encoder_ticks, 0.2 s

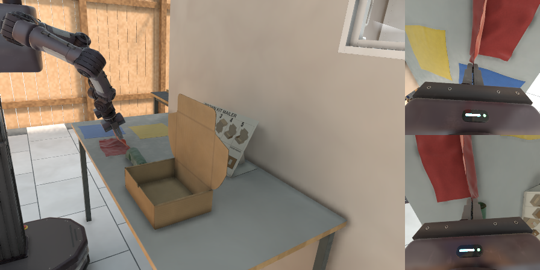R joints 67 39 -113 99 -32 -37 43, 460 -121 899, 39 11 -92, 92 0 39, 2. L joints 78 21 -126 94 -47 -37 72, 461 109 900, 39 9 -92, -92 -1 -39, 2. Torso joints 919. Base. Camera 137 -1573 1461, 46 82 -34, 88 -47 6
2811,2492,757,3175,1687,1624,2543,2,2933,2288,616,3119,1510,1622,2864,2,919,0,0,2048

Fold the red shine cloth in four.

2790,2499,696,3203,1828,1541,2481,0,2893,2303,596,3152,1579,1504,2839,0,920,0,0,2048
